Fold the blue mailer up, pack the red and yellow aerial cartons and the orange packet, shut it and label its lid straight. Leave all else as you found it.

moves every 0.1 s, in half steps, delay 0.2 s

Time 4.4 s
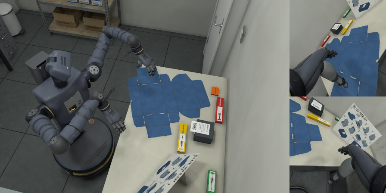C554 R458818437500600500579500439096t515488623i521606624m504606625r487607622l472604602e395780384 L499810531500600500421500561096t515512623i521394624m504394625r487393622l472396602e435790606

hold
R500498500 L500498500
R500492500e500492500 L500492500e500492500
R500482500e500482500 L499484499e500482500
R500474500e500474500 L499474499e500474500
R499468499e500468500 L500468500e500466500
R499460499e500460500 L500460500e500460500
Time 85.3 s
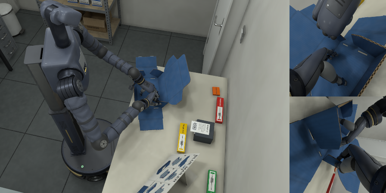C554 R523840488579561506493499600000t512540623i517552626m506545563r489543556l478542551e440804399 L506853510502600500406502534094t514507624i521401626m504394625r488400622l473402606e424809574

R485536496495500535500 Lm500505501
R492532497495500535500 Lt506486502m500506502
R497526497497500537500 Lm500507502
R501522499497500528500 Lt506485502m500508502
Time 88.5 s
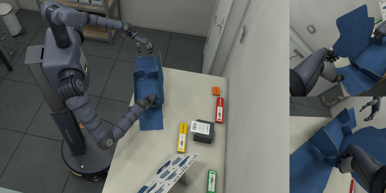C554 R516845487551586504494499600000t510541623i517551626m506545563r489543556l478542551e448800399 L500815578523591465411534530056t515489625i521418626m504417626r488417622l473416609e392774621

L504520550476474498500
L502522548477474500500
L502536540480476503500
L502554528483480503500
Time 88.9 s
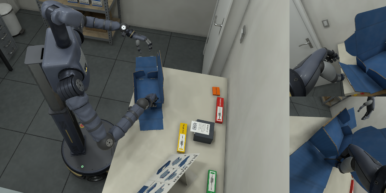C554 R516845487551586504494499600000t510541623i517551626m506545563r489543556l478542551e448800399 L500819590533582453408538502056t515489625i521418626m504417626r488417622l473416609e385777619

L503576511489486503500
L504592496494492503500
L506584466500502497500
L505562436504512487500
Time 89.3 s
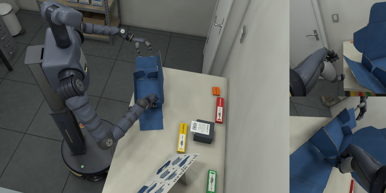C554 R516845487551586504494499600000t510541623i517551626m506545563r489543556l478542551e448800399 L500831595538577449408536485056t515489625i521418626m504417626r488417622l473416609e383786613

L504544418506520480500
L504536412506524477500e509556429
L505522439503516483500e509534452
L505510476502506493500
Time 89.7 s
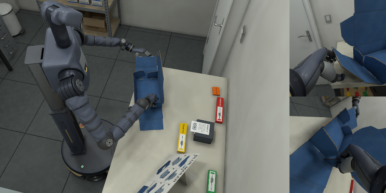C554 R516845487551586504494499600000t510541623i517551626m506545563r489543556l478542551e448800399 L500844581541574446411546496056t515489625i521418626m504417626r488417622l473416609e384801598

hold
hold
hold
hold
L507502502
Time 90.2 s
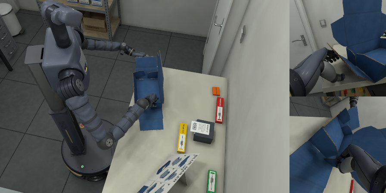C554 R516845487551586504494499600000t510541623i517551626m506545563r489543556l478542551e448799399 L501845575542572445414551501056t515489625i521418626m504417626r488417622l473416609e385805592

L508504503
hold
hold
L505482476506510492500
L505462453512520486500
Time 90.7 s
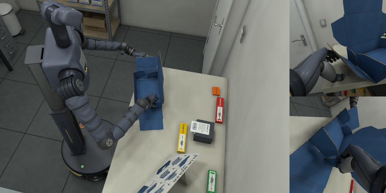C554 R516845487551586504494499600000t510541623i517551626m506545563r489543556l478542551e448799399 L501846576542572445414551501056t515489625i521418626m504417626r488417622l473416609e386805592

L503464455514524483500
L503478469513524482500
L505486476512524483500i501499500
L505490479512524483500
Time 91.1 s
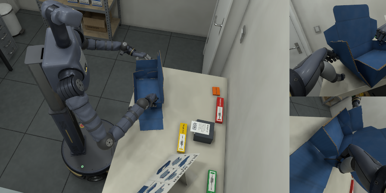C554 R516845487551586504494499600000t510541623i517551626m506545563r489543556l478542551e448799399 L502840569542573446419558514056t515489625i521419626m504417626r488417622l473416609e387805592

L505492479513524485500
L506492477514526486500i501498500
L506492477513528487500
L506496477513528487500
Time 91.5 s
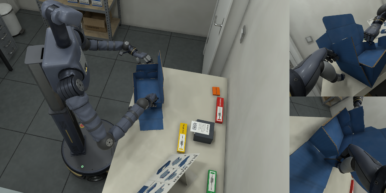C554 R516845487551586504494499600000t510541623i517551626m506545563r489543556l478542551e448799399 L502837564542572445432565533056t515489625i521419626m504417626r488417622l473416609e390807591

L507498476513528490500
L509498475514528492500i502495500
L509502475514530495500
L510504473516530499500i502493500
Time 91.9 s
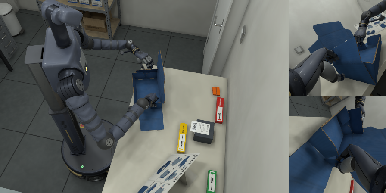C554 R516845487551586504494499600000t511541623i517551626m506545563r489543556l478542551e448799399 L502835560538574444447567552054t515489625i520422625m504417626r488417622l473416609e397806592

L512506475516530502500
L512508478514530503500
L510510482515528504500
L509512483517528506500
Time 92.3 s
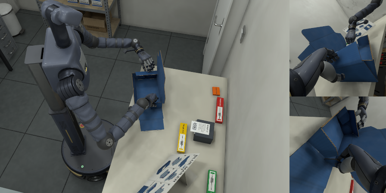C554 R516845487551586504494499600000t510541623i517551626m506545563r489543556l478542551e448799399 L503834555529579445463562569057t515489625i521416625m504417626r488417622l473416609e407803594

L510514485515530507500i499502501
L510516485515530507500i499503501
L509518486517530509500i499503500
L507520487517528509500m501496502
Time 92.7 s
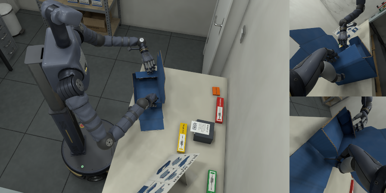C554 R516845487551586504494499600000t510541623i517551626m506545563r489543556l478542551e448799399 L505835553516584449478554581057t515489625i522415625m503420624r488417622l473416609e418800595

L504520490513518507500
L500522492508506506500m501495503
L499522493m501494504
Lm501493504
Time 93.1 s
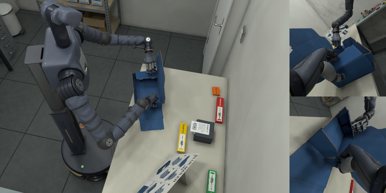C554 R516845487551586504494499600000t510541623i517551626m506545563r489543556l478542551e448799399 L506835552505589454491546588055t515489625i521418625m504421623r488417622l473416609e429796594

Lm501493504
Lm501492504
Lm501493504
Lm501493504
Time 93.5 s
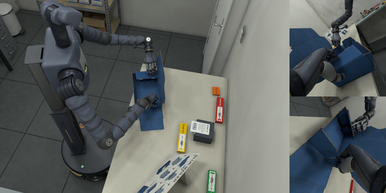C554 R516845487551586504494499600000t510541623i517551626m506545563r489543556l478542551e448799399 L506835552505589454491546588055t515489625i521418625m504419624r488417622l473416609e429796594

hold
hold
Rt510536480i509461475
R500524497t504518493i504480491 Lm500497502
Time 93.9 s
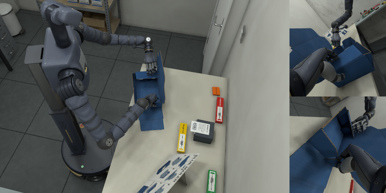C554 R516845487551586504494499600000t510541623i517551626m506545563r489543556l478542551e448799399 L506835552505589454492546588057t515489625i521418625m505416626r488417622l473416609e429796594

R501520496t500499500i500501500 Lm500498502
R504516496t500498500i500501500 Lm500500502
R507508499t502497500i500502500 Lm500501502
R508494500t501497500i499503500 Lm499502501
R503490500t502492500i498510499m500500502r500498502l500499502 Lm499504501
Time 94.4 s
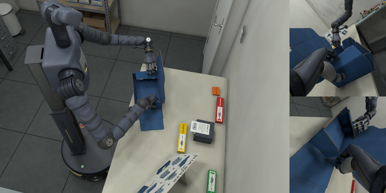C554 R515846486550587503493500600000t509538623i516553626m506545563r489543556l478542551e448799399 L506835552504589454492546588058t515489625i521418625m505413626r488417622l473416609e429796593

R486490497t503486501i499516500m500497504r500499503l500499503 Lm499505501
R469494494500498500500t504490501i499513500m500500505r500498506l501498506 Lm499505501
R459494492m500500503r500500504l500499504 Lm499506500
R458494494500498500500m500500502r500500503l500500502 Lm499507500
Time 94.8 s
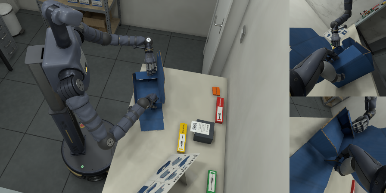C554 R515844486550587503493500600009t512530624i515562625m506544565r490542558l478541552e448799398 L506835551504589454492546588058t515489625i521418625m504413626r488417622l473416609e429796593

R458494494m500500502r500500502l501500502 Lm500507500
R459494495500498500500m500500502r500500502l501500502 Lm500508500
R459494495m500500502r500500502
R462494495m500500502l500500502 Lm500508500
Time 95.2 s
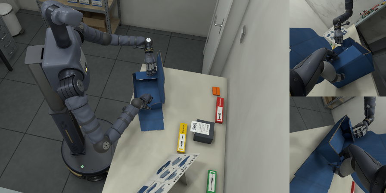C554 R505843485550587504492500600017t514524624i515569626m506543569r490542563l478540557e443799393 L506835551504589454492546588058t515489625i521418625m504414626r488417622l473416609e429796593

R477498497m500500502r500499501 Lm500509500
R493502498m500500502
Rm500500502r500499501 Lm500510500
Rt501504500i500495500m500500502
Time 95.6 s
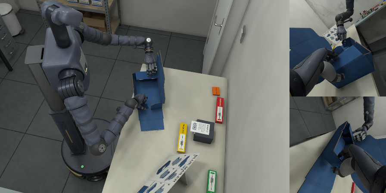C554 R497841484550587504491500600017t514524624i515570626m506543571r490541565l478540559e438799390 L506835551504589454492546588057t515489625i521418625m504415625r488417622l473416609e429796593

Rt501505500i500494500
Ri500494500 Lm499511500
Rt500504500i500495500
Rt500500499i500498500 Lm500511499
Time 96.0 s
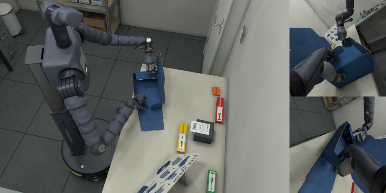C554 R497841484550587504491500600011t515528624i515565626m506543574r490540566l478540560e438799390 L506835551504589454492546589057t515489625i521418625m504415625r488417622l473416609e429796593

Rt501510497i502489496m500500499r500500499l501500499 Lm500511499
Rt500502501i501496500m500500501r500500501l501499500 Lm500512499
Ri500498501
Rt499500501i499500501r500500501
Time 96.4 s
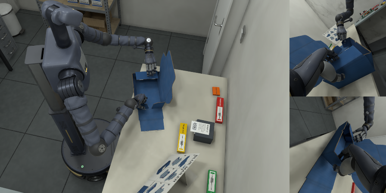C554 R497841484550587504491500600000t516534623i516557624m506543573r490540565l479539559e438799390 L506835550504589454492546589057t515489625i521418625m504416625r488417622l473416609e429796593

Rt499505500i500495500 Lm500513499
Rt500506500
Rt500505500i500495500 Lm500514499
Rt500505500 Lm500514498
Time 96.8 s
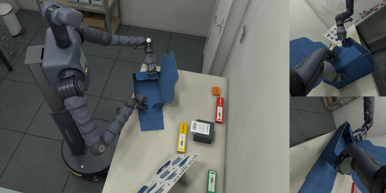C554 R497841484550587504491500600000t515536624i516555626m506543575r490540566l479539560e438799390 L506835550504589454492546589057t515489625i521418625m504416626r488417622l473416609e429796593

Rt502514495i503485494m500500498r500500498l500501499
Rt504529486i506471484m500500497r500500497l500500497 Lm501515498
Rt506539476i509462473m500500497r500500497l501500497
Rt505538477i508463474m500500497r500500497l501500497
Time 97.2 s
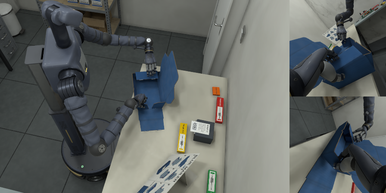C554 R497841484550587504491500600000t515539625i517553626m506543574r490540566l479539559e438799390 L506835550504589454492546589057t515489625i521418625m504416625r488417622l473416609e429796593

Rt505538478i509462475m500500497r500500497 Lm500515498
Rm500500497r500500497l501500498
R500498503m500500497r500500497l500500498 Lm500516498
R497496503
R496496504i509461474m500500497r500501497l500501498
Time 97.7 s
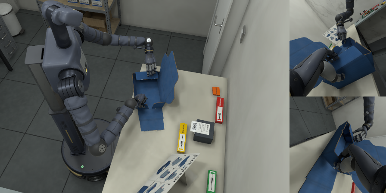C554 R497841484550587504491500600000t516541624i517552625m506543569r490540561l479539555e438799390 L506835550504589454492546589057t515489625i521418625m504416625r488417622l473416609e429796593

hold
Rm500500497r500501498l500501498
hold
hold
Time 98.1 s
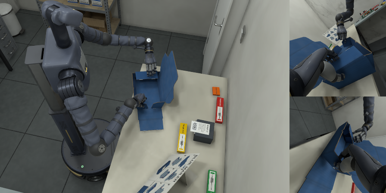C554 R496841484550587504491500600000t516541624i516552625m507543565r490541558l479540552e438799390 L506835550504589454493546589056t515489625i521418625m504417625r488417622l473416609e429796593

R507504504m500501499r500501499l500501499 L496520501511498503500m499515497e496496510
R513510507 L492522497520500503500
R515510507 L490524496523500503500
R517516506t505537479m500501499r499502499 L489526494521500505500
R517528503 L490528493518500505500m502512500
